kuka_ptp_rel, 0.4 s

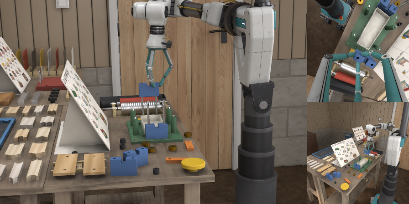R joints 106 63 -98 130 -86 88 -112, 364 -192 165, 5 1 -100, 100 -3 5, 23, tips 0 -16 198, 16 9 199, -16 10 199. Torso joints 331. Base. Camera 630 1811 588, -12 -96 -24, -99 13 -2

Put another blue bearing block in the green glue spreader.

PTP_REL {A1 -5.75, A2 -0.28, A3 -2.61, A4 0.09, A5 -7.00, A6 -4.28, A7 0.90}
GRIP(8.0)
SET_thumb({thumb_x 0.0, thumb_y -0.4, thumb_z 1.2})
SET_index({index_x -1.0, index_y 0.4, index_z 0.0})
